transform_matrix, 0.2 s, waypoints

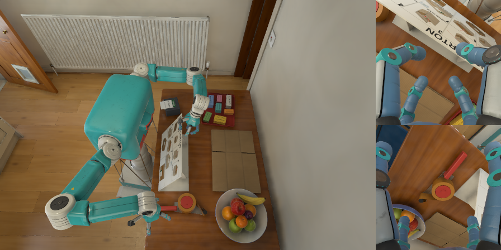R 303 -486 1087, 0 -1 -100, -1 100 -1, 126, tips 0 -73 123, 72 0 123, 0 72 123, -72 0 123. L 373 -23 1101, -27 -26 -93, -96 5 27, 52, tips 0 36 123, 29 0 122, 0 -29 122, -29 0 122. Base. Camera 481 -663 2129, -9 55 -83, 98 18 1
right matrix: -1.000 -0.009 0.001 0.303 -0.009 1.000 -0.010 -0.486 -0.001 -0.010 -1.000 1.087; gripper: 0.126; thumb: 0.000 -0.073 0.123; index: 0.072 0.000 0.123; middle: 0.000 0.072 0.123; ring: -0.072 0.000 0.123
left matrix: 0.024 -0.961 -0.275 0.373 -0.965 0.049 -0.256 -0.023 0.259 0.272 -0.927 1.101; gripper: 0.052; thumb: 0.000 0.036 0.123; index: 0.029 0.000 0.122; middle: 0.000 -0.029 0.122; ring: -0.029 0.000 0.122
base: 0.000 0.000 0.000

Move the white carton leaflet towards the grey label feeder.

right matrix: -1.000 -0.008 0.001 0.303 -0.008 1.000 -0.009 -0.486 -0.001 -0.009 -1.000 1.087
left matrix: -0.195 -0.905 -0.377 0.370 -0.933 0.291 -0.214 -0.041 0.304 0.310 -0.901 1.086; gripper: 0.051; thumb: 0.000 0.033 0.123; index: 0.032 0.000 0.123; middle: 0.000 -0.032 0.123; ring: -0.032 0.000 0.123
